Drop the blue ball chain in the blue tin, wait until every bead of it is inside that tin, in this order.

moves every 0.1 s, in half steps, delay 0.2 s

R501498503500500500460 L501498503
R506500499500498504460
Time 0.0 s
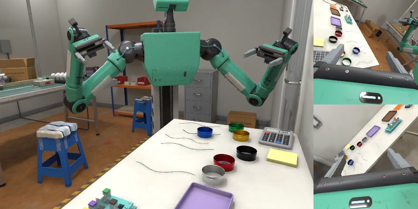C514 R447505453558540429419534452110e389566526 L605515478417523450445470578110e650573564

R514504492501496510460
R531510481502492520460
R550518470500488531460
R568526460493486533473
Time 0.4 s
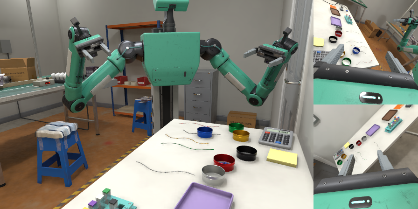C514 R451507450557546432418526449029e387562524 L605515478417523450445469578110e650573564

R579534453486484529500
R587542448481480526500e535504451
R588546446480480525500
R588548446478480524500
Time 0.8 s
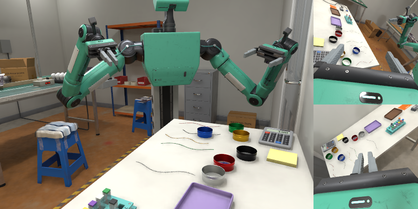C514 R466513441554552434421506439012e389556514 L605515478417523450445469578110e650573564

R587548448478480524500
R588550446479480522500
R588550446479480522500
R588550446478482524500
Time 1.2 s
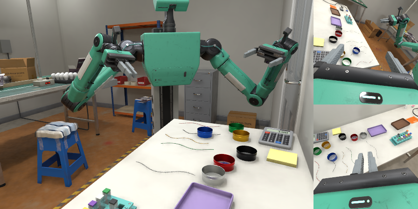C514 R486526427555552434433480429012e399559505 L605515478417523450445469578110e650573564

R588548446478482524500
R589548445478480524500
R589550445478480524500
R588550446483480527500
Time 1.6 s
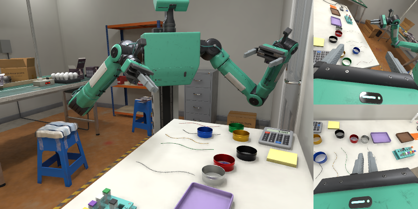C514 R502535417554552434446461425012e411561497 L605515478417523450445469578110e650573564

R588550446490480531500
R589548445499478539500e590468436
R589550445510478549500
R588550446517476553500
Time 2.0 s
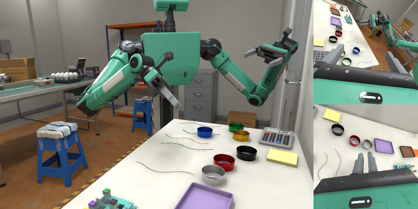C514 R521546405551560438469446422012e426558486 L605515478417523450445469578110e650573564

R585550447521474553500
R577546452524472553500
R568544460527470552500
R552540469528472546500
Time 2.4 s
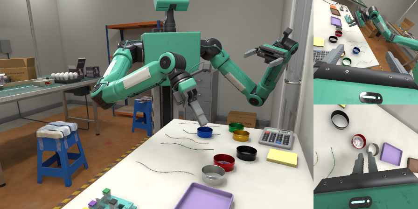C514 R538557393534584457504453412012e450542471 L605515478417523450445469578110e650573564

R540532478528476539500
R525522487523482531500
R511512497515488521500
R501506503510494511500
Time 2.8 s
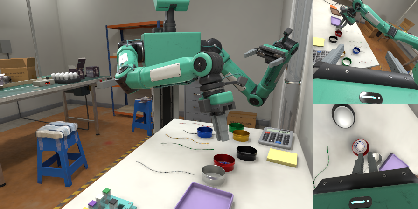C514 R547565387513597479531476408012e478524468 L605515478417523450445469578110e650573565

hold
hold
hold
hold
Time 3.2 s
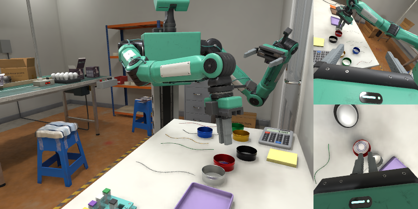C514 R548566387509598483534481408012e484521468 L605515478417523450445469578110e650573564

hold
hold
R497496505
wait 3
R496504507500498500500
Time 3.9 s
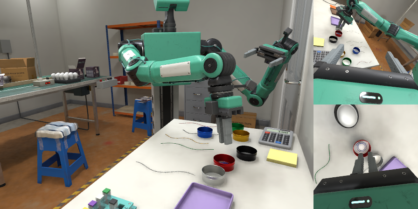C514 R548565387509598483534481408012e483521468 L605515478417523450445469578110e650573564

R495514508499496502500
R492530509499492502500
R494544510499490502500
R495550508
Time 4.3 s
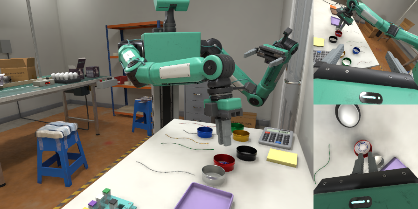C514 R547569388508598483537481409012e482523469 L605515478417523450445469578110e650573564

R497546505500496500500
R497534505
R495522508503500502500
R493512512507500504500
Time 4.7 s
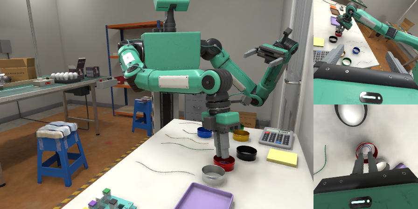C514 R547579389508598484541482411012e481528469 L605515478417523450445469578110e650573564

R491502518513500506500
R488498523516500508500
R487496525518500509500
R489500521514500508500
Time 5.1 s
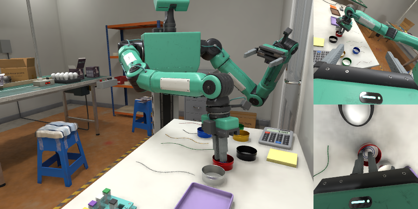C514 R545580392504600492541491409012e484527470 L605515478417523450445469578110e650573564

R492502516510500506500
R494508510
R496510507
R495512504
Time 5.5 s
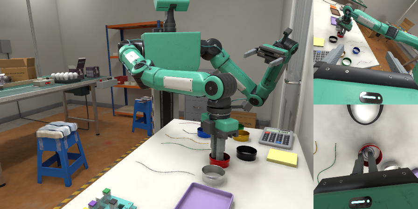C514 R544581395500600500542500409012e489524471 L605515478417523450445469578110e650573564

R496510502
hold
R495504504
hold
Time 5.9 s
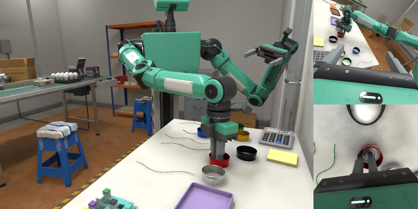C514 R544583395500600499542500409012e489525471 L605515478417523450445469578110e650573564

hold
R496504502500500500494
R496504502500500500494
hold
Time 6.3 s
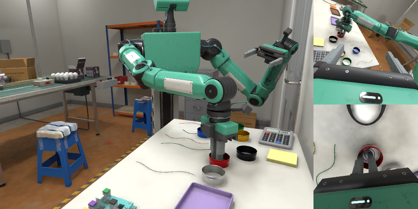C514 R544583395500600499542499409003e489525471 L605515478417523450445469578110e650573564

R497504505500500500495
hold
hold
hold
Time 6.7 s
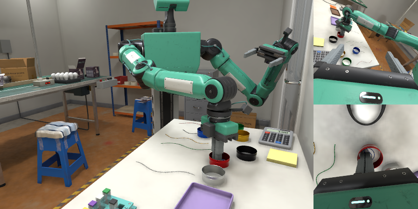C514 R544583395500600499542499409000e489525471 L605515478417523450445469578110e650573564

hold
R496500502
R496492502
R496478500
R498460496
R499444494500500496500
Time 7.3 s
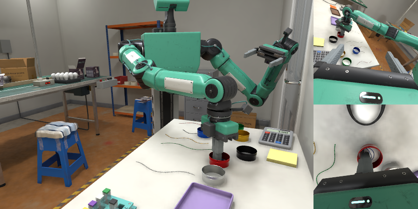C514 R544582395500600500542500409000e489524471 L605515478417523450445469578110e650573564

R500434496499500487500
R498430499498500477500e452506486
R496426500496500469500
R496426502496500465500
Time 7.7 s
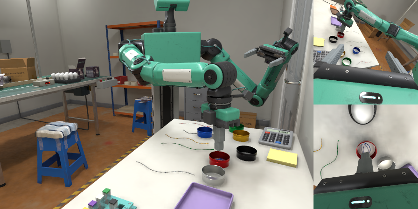C514 R545569393508600499542495409000e484521469 L605515478417523450445469578110e650573564

R498428503494500464500
R498436503494500464500
R498448503496500462500
R498460503497500463500
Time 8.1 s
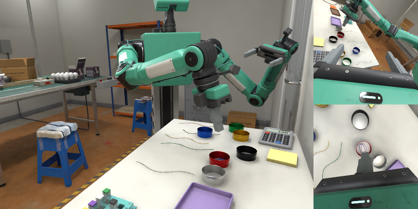C514 R545553393536593494538480410000e470526467 L605515478417523450445469578110e650573564

R498470503496500465500
R499482502494500464500
R496492502494500464500e473552516
R496496502496500469500e485548517
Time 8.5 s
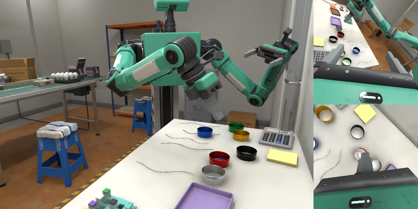C514 R545548393556582491532469411000e460534468 L605515478417523450445469578110e650573564

R497498501497500479500
R501498503499500490500
hold
R498498503
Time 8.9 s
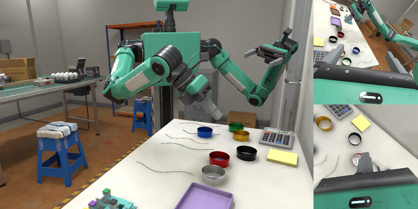C514 R544548393568572490527462411000e457541471 L605515478417523450445469578110e650573565

hold
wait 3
R497498501
hold
hold
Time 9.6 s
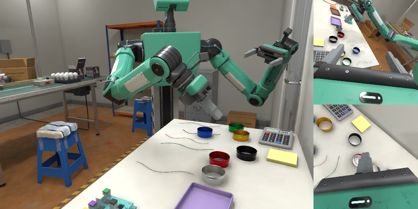C514 R544548393568572490527462411000e457541471 L605515478417523450445469578110e650573564

hold
R498498511501502494500
R499498521505506489500
R498500537508510484500
R497498554513514480500
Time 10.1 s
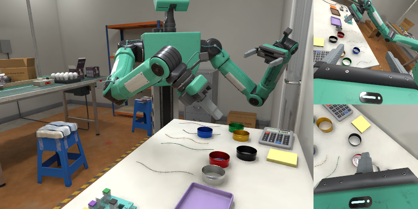C514 R545548394570571490525463411000e456544472 L605515478417523450445469578110e650573565

R497498576515516479500
R499496592517516480500
R500498602519514484500
R501498604521514489500e474558545
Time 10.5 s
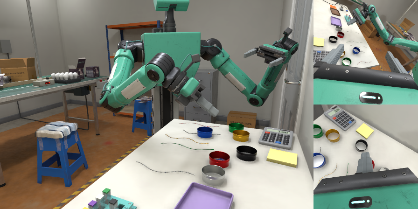C514 R545548406578562488510469406000e448557480 L605515478417523450445469578110e650573565

R500498606520514494500e481552542
R501498604522514495500e485544540
R500500594524514496500e488536535
R499500582523514498500e493530531
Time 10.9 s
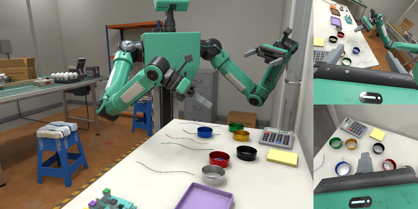C514 R545548431581558488496484401000e442568489 L605515478417523450445469578110e650573564

R499506563518512497500e496526526
R500514545514510497500
R500528526510506499500
R499538513
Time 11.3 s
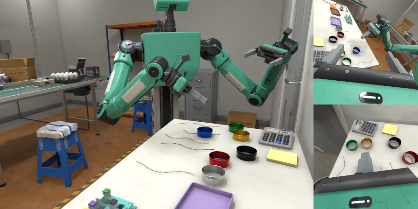C514 R545550444581557488486498401000e441574495 L605515478417523450445469578110e650573564

R497550505
R496558502
R497560501
R499560502
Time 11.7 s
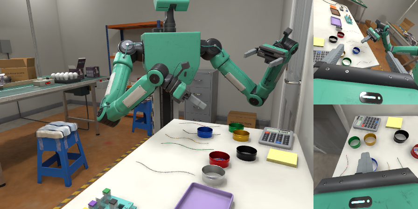C514 R545558446581558488485500401000e439578500 L605515478417523450445469578110e650573564

R499556502e499522528
R497548501
R497532501
R497518501
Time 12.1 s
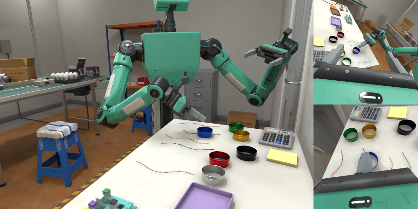C514 R545571445581558488486500401000e438582506 L605515478417523450445469578110e650573564

R498508503
R498502503
hold
hold
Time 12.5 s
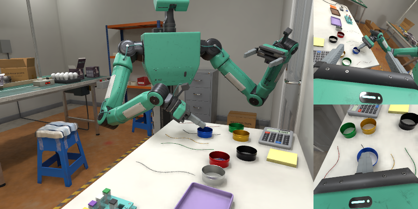C514 R545575446581558488486500401000e437583507 L605515478417523450445469578110e650573564

R498492499498498499524
R498484496496496500500
R497470489491494506500
R496462481490492513500
R497460467489490521500
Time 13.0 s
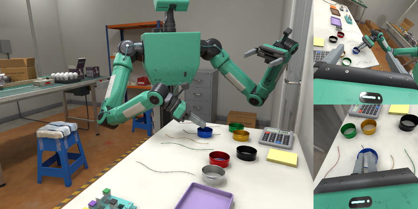C514 R545572444580559488488496401024e437581505 L605515478417523450445469578110e650573564

R497466456488488528500
R497474441488486530500
R495486433490486531500
R494492430490486531500e541434438
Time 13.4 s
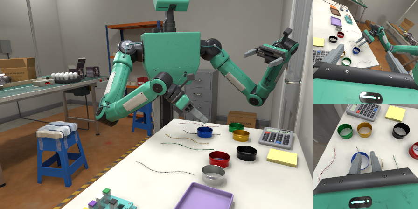C514 R545566437571569489497488401024e441569491 L605515478417523450445469578110e650573564

R496496431492486532500
R496498431492484532500
R495496429492484532500
R495498429492484532500
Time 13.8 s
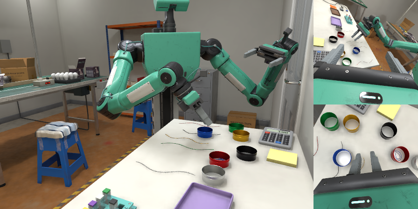C514 R545565422554584491511483402024e449555478 L605515478417523450445469578110e650573564

R494498430494484532500
R495498433494482532500
R495500436495482530500
R496504446497482531500
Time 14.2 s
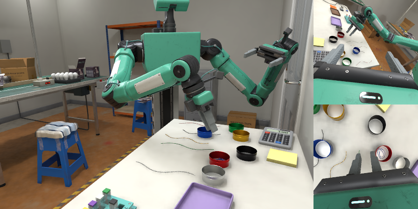C514 R544565407534594493527483405024e461539470 L605515478417523450445469578110e650573564

R494508456497482531500
R496508469498484529500
R497508479499488525500
R497504489500490519500
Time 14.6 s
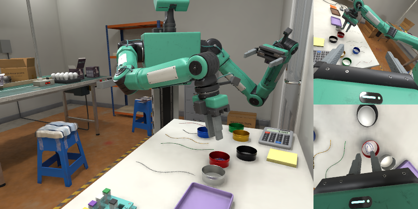C514 R543567395511599496544491411024e476525468 L605515478417523450445469578110e650573564

R498502496500494512500
hold
R496498502
hold
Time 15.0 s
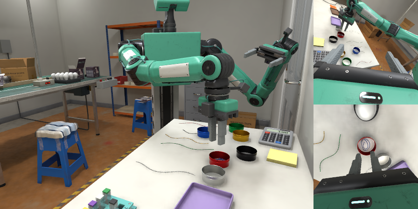C514 R543567393502600496549496413024e484520468 L605515478417523450445469578110e650573564

hold
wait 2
R501502503
R503510502502500501500
R507520504
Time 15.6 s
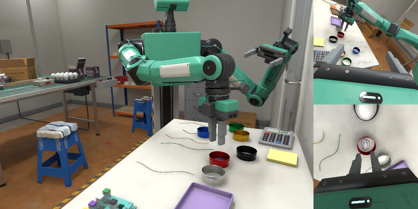C514 R543568393502600496549496413024e484520468 L605515478417523450445469578110e650573564

R510530504502500501500
R503540502502500501500
R501542503
R497538505
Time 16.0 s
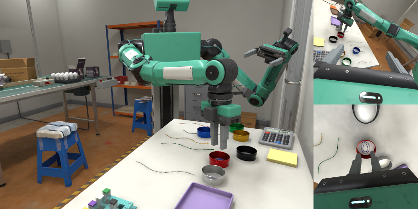C514 R545573393501600498549497413024e490520470 L605515478417523450445469578110e650573564

R497528505500500500500
R496518502
R498510503
R497504505
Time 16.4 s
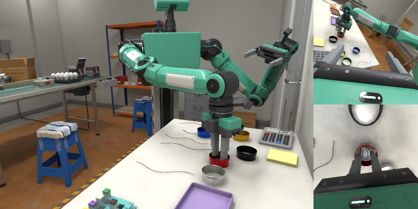C514 R545581393501600498549498413024e493521472 L605515478417523450445469578110e650573564

hold
hold
hold
hold
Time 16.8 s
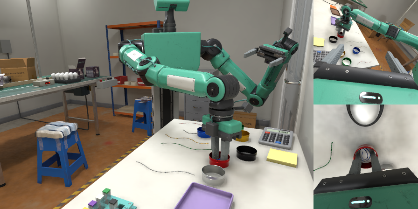C514 R545582393500600498549498413024e493522472 L605515478417523450445469578110e650573564

hold
R496496507
R495496508
hold
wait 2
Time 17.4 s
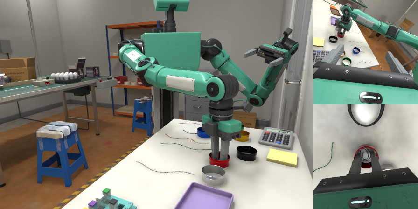C514 R545582393501600498549498413024e492523471 L605515478417523450445469578110e650573564

hold
R497498505500500500507
hold
R496498507503500499500
hold
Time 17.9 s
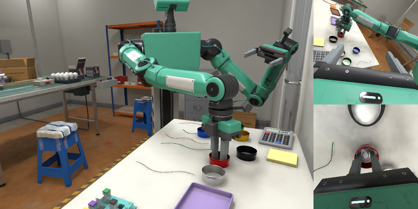C514 R545582393500600498549498413031e492522471 L605515478417523450445469578110e650573564

R494500506502500501500
R494504506
R496506507
R497508505
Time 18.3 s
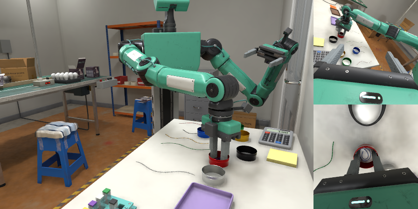C514 R545582393500600500549500413031e493522472 L605515478417523450445469578110e650573564

R497506505
hold
hold
hold
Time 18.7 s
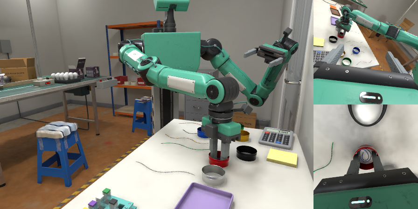C514 R545584394500600500549500413031e494522472 L605515478417523450445469578110e650573564

hold
R497500505500500500469
hold
hold
R495502504
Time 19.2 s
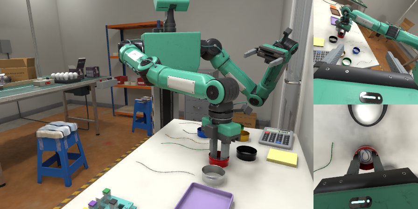C514 R545584394500600500549500413012e495521472 L605515478417523450445469578110e650573564

hold
hold
R495496504
R495488504
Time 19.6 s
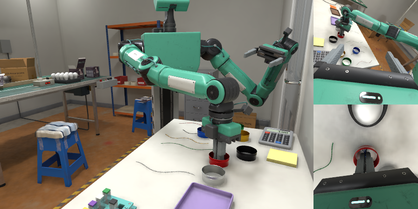C514 R545584394500600500549500413003e495521473 L605515478417523450445469578110e650573564

R492474505
R491458506
R491446506499500494500
R494436506499500487500e459502486
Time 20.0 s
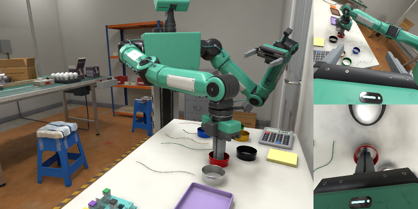C514 R545579394500600500549500413003e491521471 L605515478417523450445469578110e650573564

R495430504498500477500
R495428504497500470500
R495426504496500465500
R498428503494500464500
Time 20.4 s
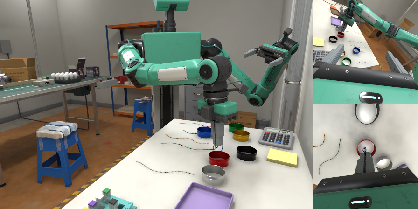C514 R544564394517599497548489413003e478523468 L605515478417523450445469578110e650573565

R498438503494500464500
R498448503494498464500
R498460503496498462500
R499472502496500462500
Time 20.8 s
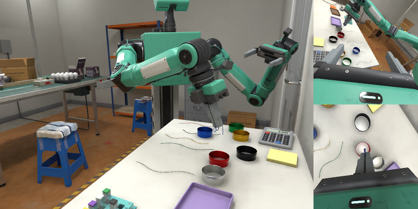C514 R544552394539592494544475414002e465528467 L605515478417523450445469578110e650573565

R497484501494500464500e470550514
R496492502495500466500
R498498503496500472500
R499496502497500479500
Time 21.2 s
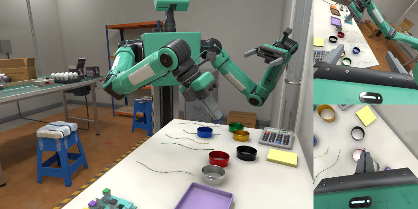C514 R544549394563577490535460415002e457538470 L605515478417523450445469578110e650573564

R499498502499500487500
hold
hold
hold
